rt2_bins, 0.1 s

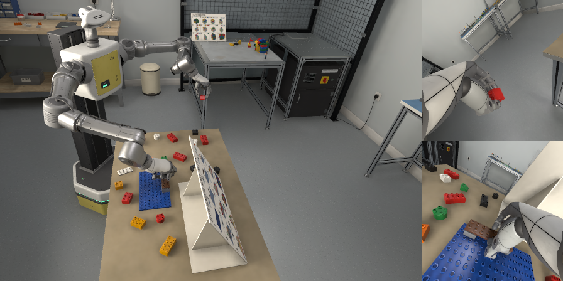R 739 -438 37, -4 20 -98, 84 54 7, 13, tips 17 31 122, 18 72 123, 7 48 70, -11 46 61. L 625 253 97, 0 0 -100, -92 -39 0, 25, tips 15 -29 134, 25 -71 135, 7 -71 135, -11 -47 60. Base. Camera 1192 -1178 884, -26 76 -59, 93 37 7

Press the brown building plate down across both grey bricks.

0 128 128 127 128 128 128 255 128 128 128 128 128 128 128 128 128 128 128 128 128 128 128 128 128 128 231 128 128 128 128 128 128 128 128 128 128 128 128 128 128 128
